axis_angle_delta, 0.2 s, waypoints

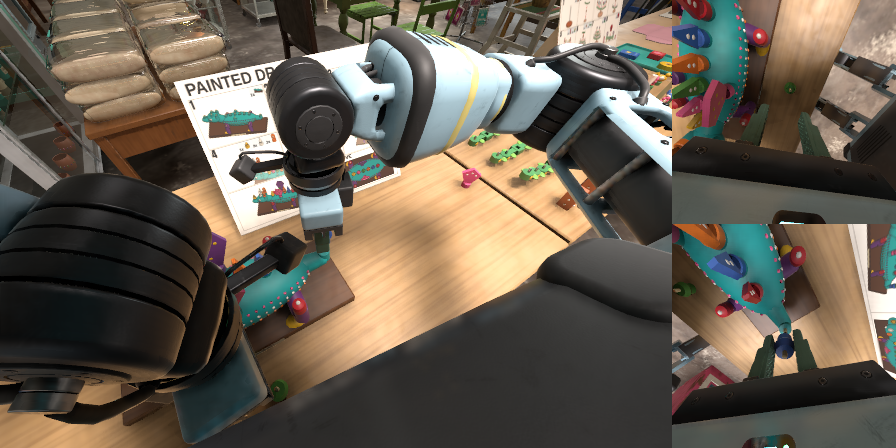R 422 -98 133, -1 0 -100, 98 -21 -1, 26. L 280 41 159, -1 -1 -100, -98 -19 1, 42. Base. Camera 198 -28 473, 56 -24 -80, -39 -92 0

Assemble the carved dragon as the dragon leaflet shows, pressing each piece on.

right position: 0.1 0.3 -0.7; rotation: 0.90 -0.43 0.09 0.3; gripper: 0.0
left position: -1.2 -0.2 -5.6; rotation: -0.49 -0.73 0.48 0.5
base: 0.0 0.0 0.0
